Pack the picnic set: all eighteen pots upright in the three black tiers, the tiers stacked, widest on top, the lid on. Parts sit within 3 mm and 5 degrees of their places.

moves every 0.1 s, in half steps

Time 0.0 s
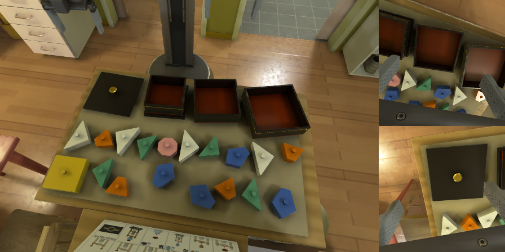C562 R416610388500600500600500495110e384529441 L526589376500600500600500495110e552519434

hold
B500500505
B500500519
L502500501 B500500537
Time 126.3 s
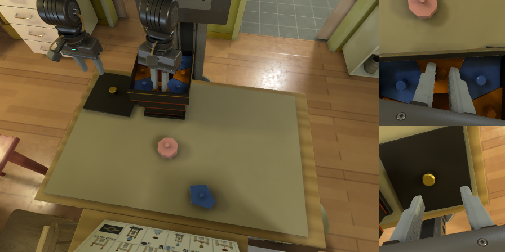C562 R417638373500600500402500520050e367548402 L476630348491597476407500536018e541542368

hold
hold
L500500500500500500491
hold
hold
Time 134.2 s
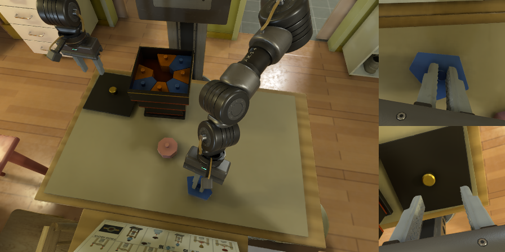C562 R417638373500600500402500520050e367548402 L505657278482591463410500543012e553577353

L470430576500504500500
L467424581500506500500
L466422582
L469422582503504499500
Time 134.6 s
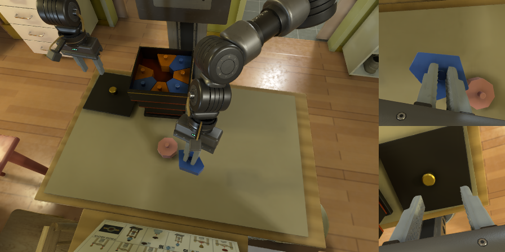C562 R417638373500600500402500520050e367548402 L499642294481591463411500546012e559563356

L469424582503506499500
L468422583
L468422583502504501500
L466424582502504501500
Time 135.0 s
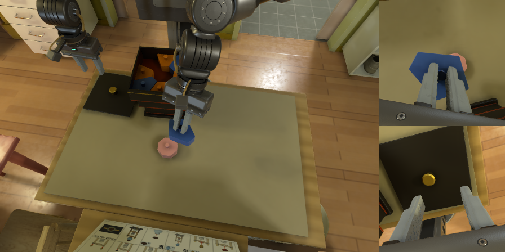C562 R417638373500600500402500520050e367548402 L492626311480591464413500549012e561551361

L466426582500506500500e491438534
L464436590
L461456598503504499500
L458476603503506499500
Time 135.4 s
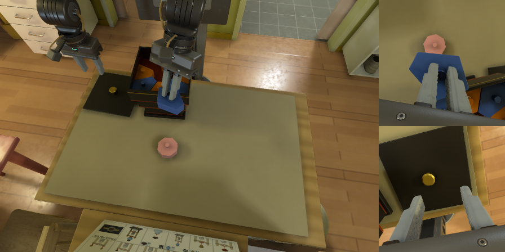C562 R417638373500600500402500520050e367548402 L484613331479591465415500552012e558540367

L459490606
L458498608500504500500
L457500609500504500500
L455500608500506500500e448472527
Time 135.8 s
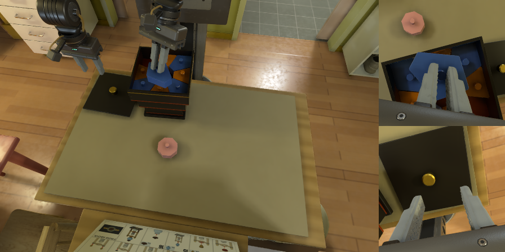C562 R417638373500600500402500520050e367548402 L476612351478591465416500554012e551535371

L455500608503506499500
L458502603503504499500
L463502595500504500500
L471506574500504500500
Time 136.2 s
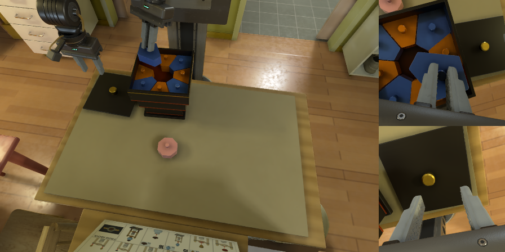C562 R417638373500600500402500520050e367548402 L467613373477591466418500557012e539530378

L482510548
L493510524
L498506508
hold
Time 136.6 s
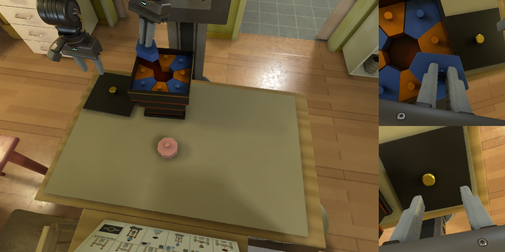C562 R417638373500600500402500520050e367548402 L465614378477591467418500558012e534530379

hold
hold
L501510498
L502522497500498500500
L501532498
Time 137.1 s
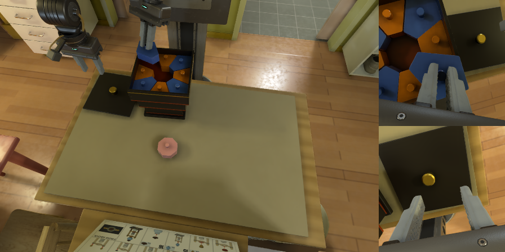C562 R417638373500600500402500520050e367548402 L465617378477591467418500557012e533531378

L501536498
L500534500
L500528500
L501524503
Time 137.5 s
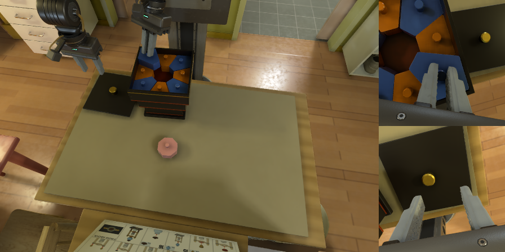C562 R417638373500600500402500520050e367548402 L465624378477591467418500557012e531535376

L501526503
L498524503
L498520503e491506499
L499514502
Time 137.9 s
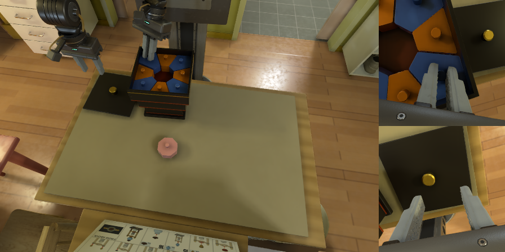C562 R417638373500600500402500520050e367548402 L465628378477591467418500557012e528538375

L500512500
L500506500
hold
hold
L500500500
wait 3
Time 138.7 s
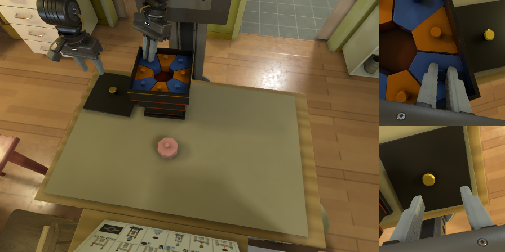C562 R417638373500600500402500520050e367548402 L465630378477591467418500557012e528538375

L500500500500500500510
L500500500500500500506
hold
hold
hold
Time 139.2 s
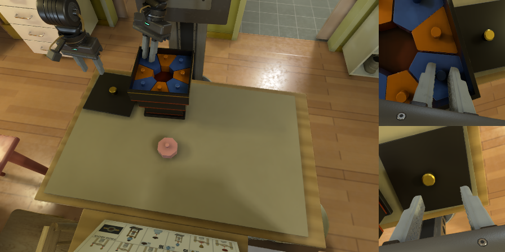C562 R417638373500600500402500520050e367548402 L465630378477591467418500557018e528538375

hold
hold
R504510500 L500488500
R510526499 L500470500
R519550500 L501444498
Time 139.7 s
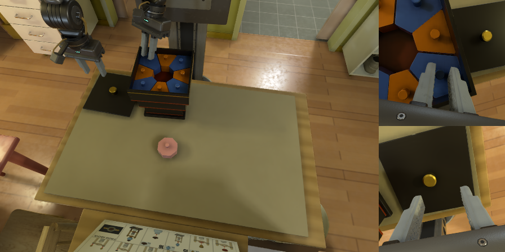C562 R419642373500600500402500520050e368550400 L465626378477591467418500557018e529537376

R528568501 L502426497
R532578501 L506434483
R529578502 L510454461503500499512
R522564499e520536463 L517480433507500497500
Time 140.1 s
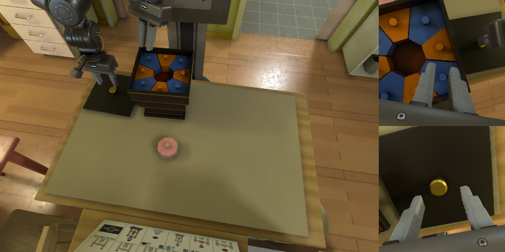C562 R424655373499600500402499520050e372559390 L466614375477592467418500557018e536531378

R511544497 L522500410509500494500
R503522499 L524510400512500491500
L525512398512498491500
L525510398512498491500e511522481
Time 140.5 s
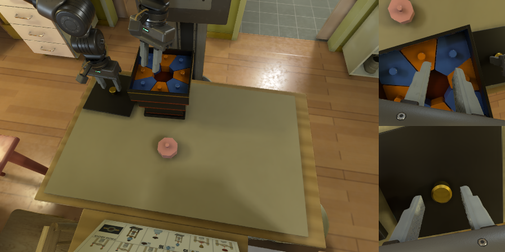C562 R425662373500600500402500520050e374562387 L471616353483595476418500557030e543537371

L525510398513500489500e498518487
L524514400513500489500
R501500498 L524522400513500489500
L520538409512500491500
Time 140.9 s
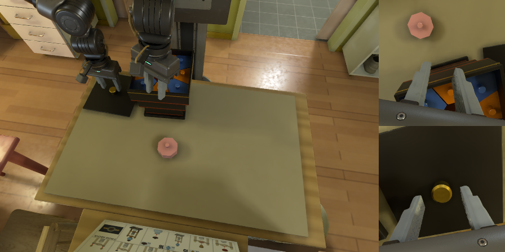C562 R425661373500600500402500520050e374562387 L475618334489598485418500557030e540541369

R500500500 L520556418512500491500
L518570424512498491500
L517576431511498490500
L512588446507500493500
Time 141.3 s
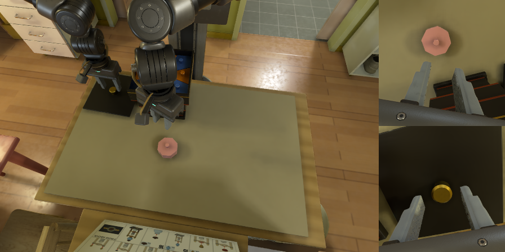C562 R425661373500600500402500520050e374562387 L480634317496600495417500556030e529554365

L506598466
L504602486
L503600495
L500580500
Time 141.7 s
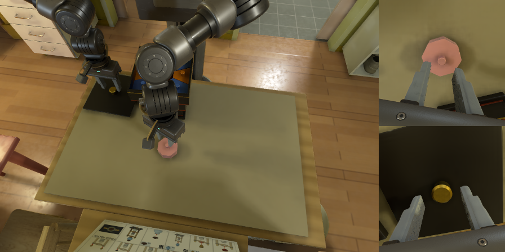C562 R425661373500600500402500520050e374562387 L481654314497600496417500556030e526568361

L498552499
L499526502
hold
L500500500
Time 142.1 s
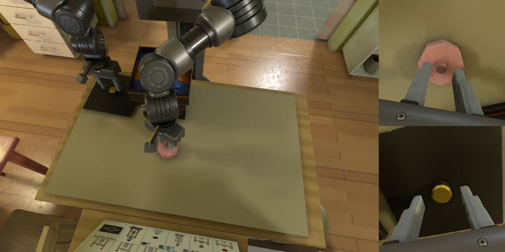C562 R425661373500600500402500520050e374562387 L480659314497600495417500556030e526572360

hold
hold
L500508500
L502516501
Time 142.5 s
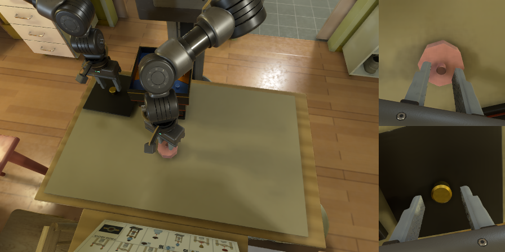C562 R425661373500600500402500520050e374562387 L480660314497600495417500556030e526573360

L502520501
L500518500
L500510500
hold
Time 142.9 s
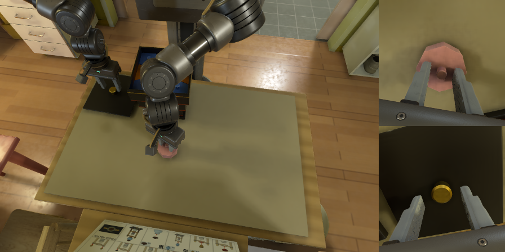C562 R425661373500600500402500520050e374562387 L480663314497600495417500556030e526575359

hold
L500500500500500500479
hold
hold
hold
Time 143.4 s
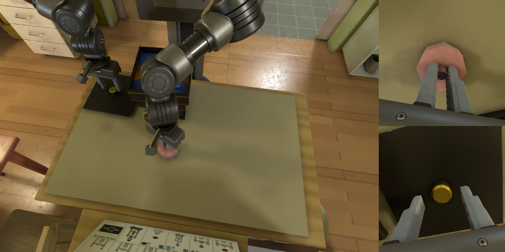C562 R425661373500600500402500520050e374562387 L480663314497600495417500556013e526575359

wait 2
L502498501500500500497
L502486501500500500497
L502470501500500500497
L499448506500500500505
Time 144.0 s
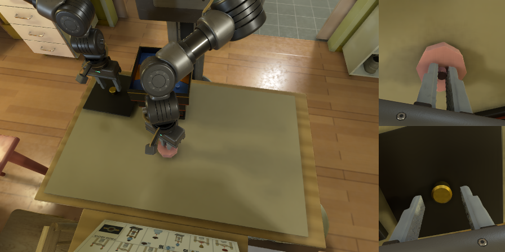C562 R425662373500600500402500520050e374562387 L481661314497600495417500556012e526573360

L499430513
L500412523
L499402532
L498398538
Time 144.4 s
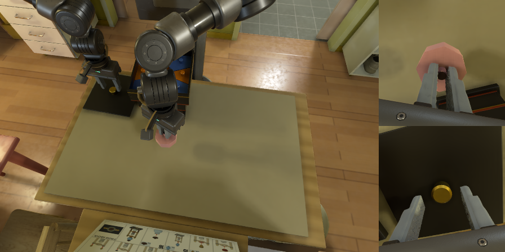C562 R425661373500600500402500520050e374562387 L480644318497600495417500556012e529561362

L498396541502502501500
L498398541
L498400541e508428537
L497412547e509424543
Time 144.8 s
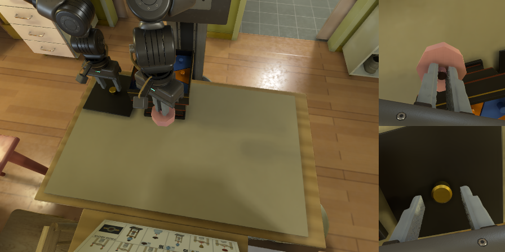C562 R425662373500600500402500520050e374562387 L480623326496600496418499557012e532546368

L496428561
L497454578500502500500
L496476594
L497492601
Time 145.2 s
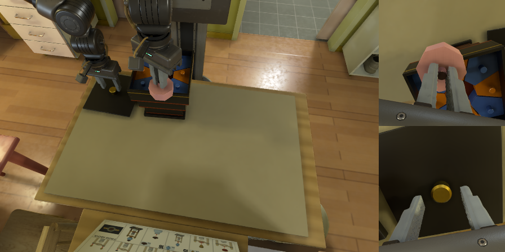C562 R425661373500600500402500520050e374562387 L479613341497600495418500558012e537536373

L495498605
L494502597
L495506581501502498500
L496512552
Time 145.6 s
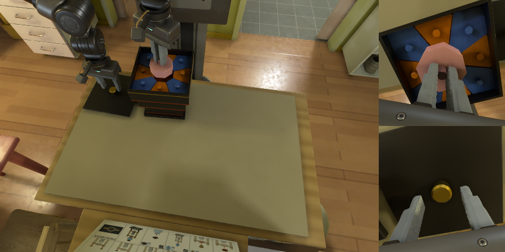C562 R425661373500600500402500520050e374562387 L478613361497600495419500558012e541534374

L498516529e500502500
hold
L501504503
hold
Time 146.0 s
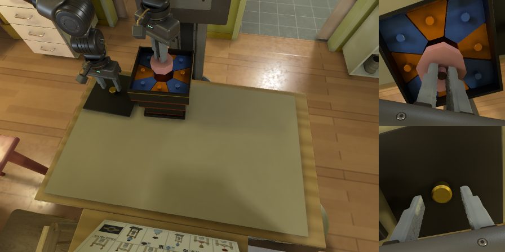C562 R425661373500600500402500520050e374562387 L478615364497600496419500558012e541534374

hold
R500508500 L498510499
R500514500 L498522499
R500522500 L500532500
